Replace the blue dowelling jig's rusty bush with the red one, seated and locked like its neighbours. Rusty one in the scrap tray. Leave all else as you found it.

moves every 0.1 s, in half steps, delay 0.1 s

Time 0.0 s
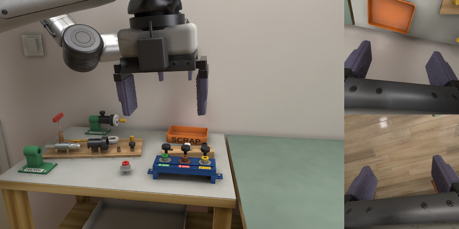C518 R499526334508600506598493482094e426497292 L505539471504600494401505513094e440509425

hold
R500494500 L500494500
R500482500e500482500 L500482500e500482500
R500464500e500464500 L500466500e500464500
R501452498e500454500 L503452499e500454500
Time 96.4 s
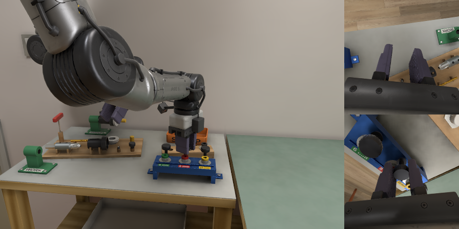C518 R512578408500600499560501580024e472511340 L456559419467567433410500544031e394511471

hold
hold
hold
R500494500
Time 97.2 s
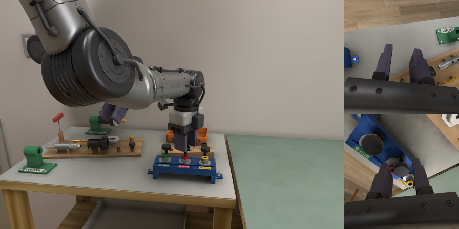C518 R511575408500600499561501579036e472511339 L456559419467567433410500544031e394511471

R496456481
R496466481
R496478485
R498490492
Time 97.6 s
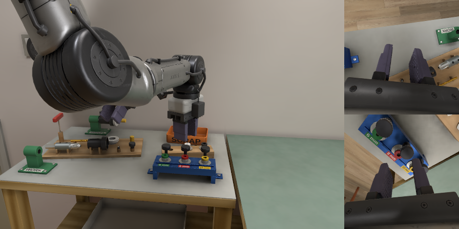C518 R511565404500600500561500579036e471512333 L456559419467567433410500544031e394511471

hold
hold
hold
hold
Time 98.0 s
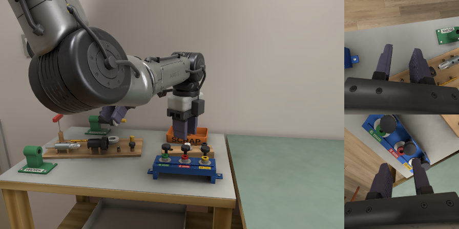C518 R511564404500600499561501579036e471512333 L456559419467567433410500544031e394511471

hold
hold
hold
hold
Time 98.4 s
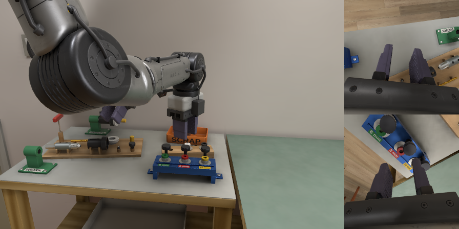C518 R511564404500600499561501579036e471512333 L456559419467567433410500544031e394511471

hold
hold
hold
hold
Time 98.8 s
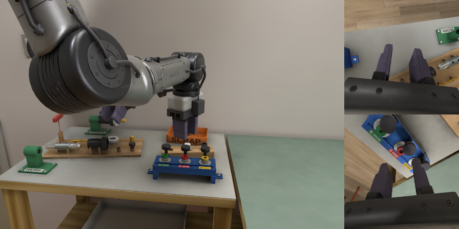C518 R511564404500600499561501579036e471512333 L456559419467567433410500544031e394511471

done
